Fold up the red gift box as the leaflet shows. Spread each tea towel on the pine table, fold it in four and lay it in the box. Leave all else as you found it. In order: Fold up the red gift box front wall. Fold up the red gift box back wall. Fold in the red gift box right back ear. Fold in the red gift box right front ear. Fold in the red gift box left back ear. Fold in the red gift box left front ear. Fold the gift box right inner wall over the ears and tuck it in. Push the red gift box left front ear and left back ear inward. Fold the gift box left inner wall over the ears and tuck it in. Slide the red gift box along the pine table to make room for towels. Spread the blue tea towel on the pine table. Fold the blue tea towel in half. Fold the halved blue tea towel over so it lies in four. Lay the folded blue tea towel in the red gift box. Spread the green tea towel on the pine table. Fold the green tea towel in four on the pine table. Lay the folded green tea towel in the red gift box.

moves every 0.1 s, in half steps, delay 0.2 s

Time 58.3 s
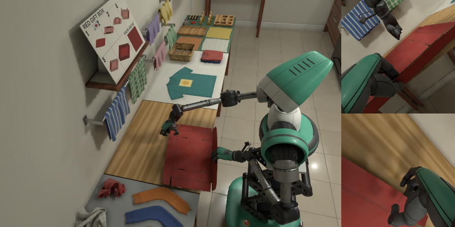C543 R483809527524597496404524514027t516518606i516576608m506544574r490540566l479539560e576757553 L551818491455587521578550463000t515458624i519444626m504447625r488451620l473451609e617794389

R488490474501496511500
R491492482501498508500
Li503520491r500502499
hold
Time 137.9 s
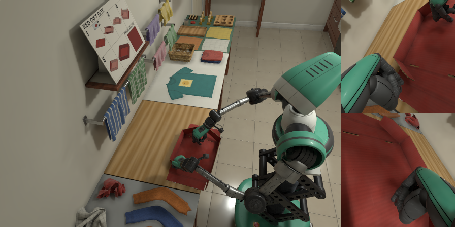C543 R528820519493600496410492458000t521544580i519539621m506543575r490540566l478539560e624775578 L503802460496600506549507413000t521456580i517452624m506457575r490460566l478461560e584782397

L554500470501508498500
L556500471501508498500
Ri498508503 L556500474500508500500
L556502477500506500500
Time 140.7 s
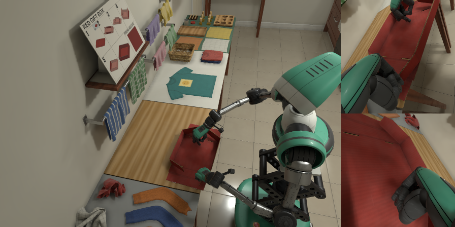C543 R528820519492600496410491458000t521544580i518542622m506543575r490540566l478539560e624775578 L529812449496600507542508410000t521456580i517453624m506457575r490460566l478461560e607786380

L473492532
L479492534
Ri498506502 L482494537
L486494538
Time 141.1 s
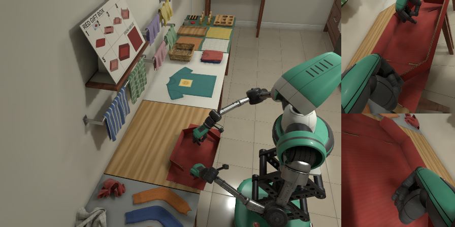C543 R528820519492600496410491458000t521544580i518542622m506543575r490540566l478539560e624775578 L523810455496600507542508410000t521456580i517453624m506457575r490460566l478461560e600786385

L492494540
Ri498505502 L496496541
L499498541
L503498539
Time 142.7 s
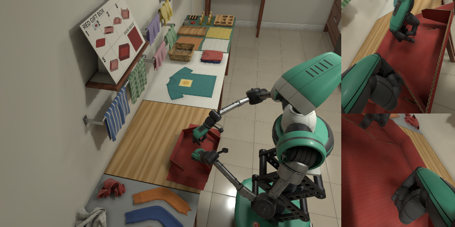C543 R527820519492600496410491458000t521544580i518541621m506543575r490540566l478539560e624775578 L528810478496600508542509410000t521456580i517452624m506457575r490460566l478461560e595791398

hold
Ri499503501 L490498494
L480496483
L474492472
L472492466
Ri499502501 L474490457
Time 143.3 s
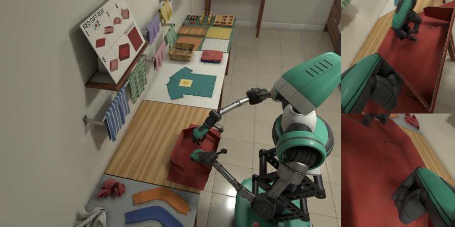C543 R527820519492600496410491458000t521544580i518541621m506543575r490540566l478539560e624775578 L524809475496600507542508410000t521456580i517452624m506457575r490460566l478461560e594790397

L477488449
L485482446
Ri499501501 L490478453
L486476486
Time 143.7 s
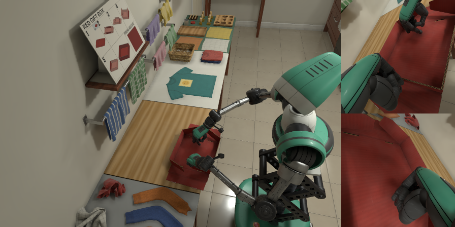C543 R527820519492600496410491458000t521544580i518541621m506543575r490540566l478539560e624775578 L520806465496600508542509410000t521456580i517452624m506457575r490460566l478461560e594787392

L476478522
L474484546498504499500
L479492553498508499500
Ri499502500 L488498555496514499500
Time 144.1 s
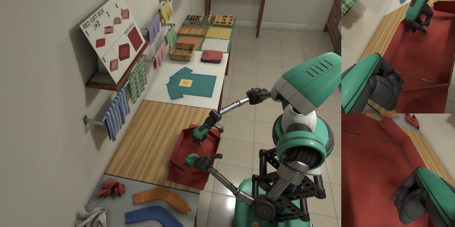C543 R527820519492600496410491458000t521544580i518541622m506543575r490540566l478539560e624775578 L516802467496600507541508409000t521456580i517452624m506457575r490460566l478461560e589785395

Ri499503501 L492502556496516499500
Ri499504501 L497504553496516499500
Ri499505502 L501504548497514500500
L506504539497510500500
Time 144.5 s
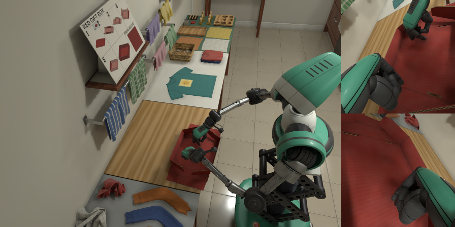C543 R527820519492600496410491458000t521544580i518541621m506543575r490540566l478539560e624775578 L514802478498600504531505405000t521456580i517452624m506457575r490460566l478461560e581783403

L507504529498506499500
Ri499504502 L503504515
L500502506500502500500
Ri499503501
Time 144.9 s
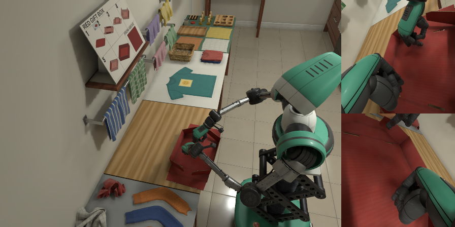C543 R527820519492600496410491458000t521544580i518541622m506543575r490540566l478539560e624775578 L515803484499600503526503404000t521456580i517452624m506457575r490460566l478461560e579783408

hold
R502506501
R501490498
R500470497500498500500
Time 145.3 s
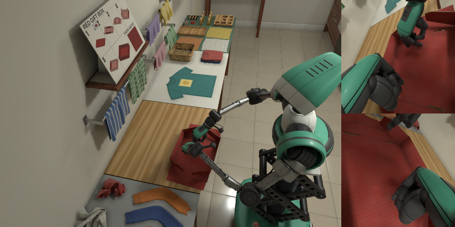C543 R527820519492600496410491458000t521544580i518542621m506543575r490540566l478539560e624775578 L515803484499600503526503403000t521456580i517452624m506457575r490460566l478461560e579783408

R500446497497492503500i499501501
R506432505498488506500i500501501
R520434522495484509500
R534444537493478512500i499503501
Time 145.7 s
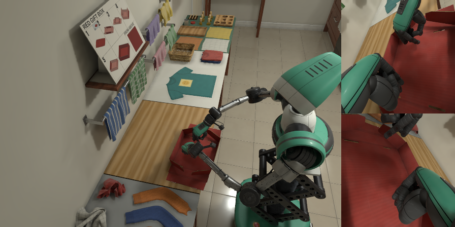C543 R528811519491599495412489454000t521544580i518545623m506543575r490540566l478539560e624772581 L515803484499600503526503403000t521456580i517452624m506457575r490460566l478461560e579783408

R542458546490476512500
R544470550490476512500
R547480550488476511500
R550488553488476511500
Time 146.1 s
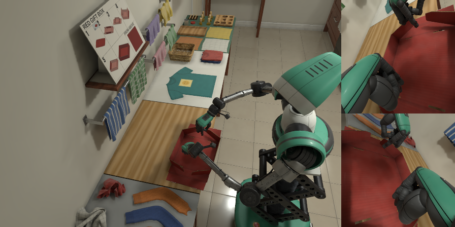C543 R535801527483598487422478442000t521544580i517548624m506543575r490540566l478539560e635766590 L515803484499600503526503403000t521456580i517452624m506457575r490460566l478461560e579783408

R553490555487476512500
R553492555487476512500
R542496543489480509500
R530500530493488505500
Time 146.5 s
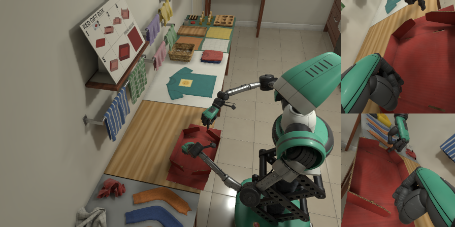C543 R546798538477594476435466432000t521544580i517548624m506543575r490540566l478539560e650760597 L515803484499600503526503403000t521456580i517452624m506457575r490460566l478461560e579783408

R516502516496494502500
hold
hold
hold
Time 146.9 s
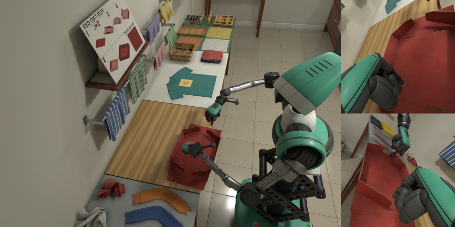C543 R549798542476593471440462429000t521544580i517548624m506543575r490540566l478539560e654759598 L515803484499600503526503403000t521456580i517452624m506457575r490460566l478461560e579783408

hold
hold
R503498500
R506496500
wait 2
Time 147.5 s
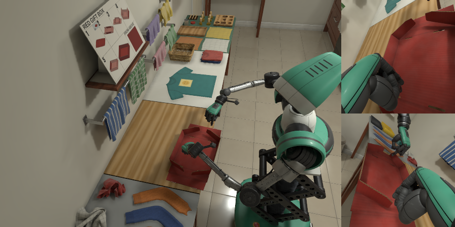C543 R550798542476593471440462429000t521544580i517548624m506543575r490540566l478539560e654758598 L515803484499600503526503403000t521456580i517452624m506457575r490460566l478461560e579783408

hold
Ri500501500
Rt500500510i499510503m500500505r500500502
Rt498490531i499530505m499504522r500499516l501498506
Rt495465543i502545502m498526543r499514542l500502529
Rt495447532i502540498m499551544r498544553l497529547
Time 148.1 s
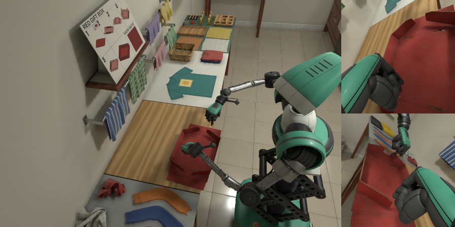C543 R550798542476593471440462429000t521544586i517554626m506543578r490540567l478539560e654758598 L515803484499600503526503403000t521456580i517452624m506457575r490460566l478461560e579783408

Rt497458514i504529495m499558527r498559539l492557538
Rt499475500i503516496m499534508r499553514l494561514
Rt499489498m500518500r500525500l498537497
Rr500513498l501516493
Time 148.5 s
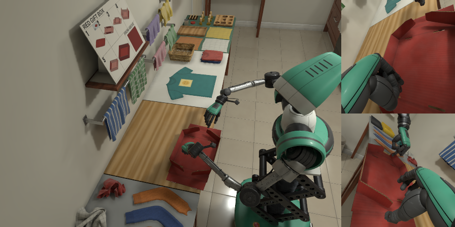C543 R550798542476593471440462429088t516496625i519600625m504596626r488587624l472577610e654758598 L515803484499600503526503403000t521456580i517452624m506457575r490460566l478461560e579783408

Rl501506496
Lt500499501i500498501
Lt499500513i499486503m500500507r500501503
Rl500501500 Lt497514535i500467504m499491528r500503518l501503510
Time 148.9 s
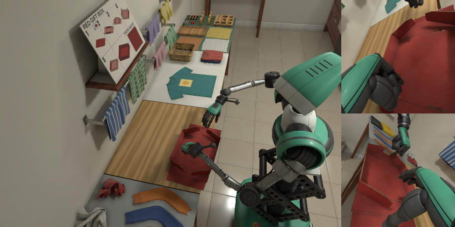C543 R550798542476593471440462429096t515488623i521606624m504606626r488606622l472603603e654758598 L515803484499600503526503403000t521456580i517452624m506457575r490460566l478461560e579783408

Lt495542542i501456502m498463546r498481546l500494534
Lt495553529i503457498m498440541r498448552l496464547
Lt497540511i503473497m499446522r498433535l493435532
Lt499521499i503483496m499472504l496444510
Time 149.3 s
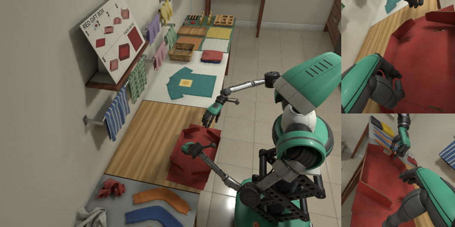C543 R550798542476593471440462429096t515487623i521606624m504606626r488607622l472605602e654758598 L515803484499600503526503403036t517479621i517418629m505438614r489456600l477463583e579783408

Lt500508498m500490499r500480499
Lr500493498l500490496
Lm500497500l499494497
Ll499496498
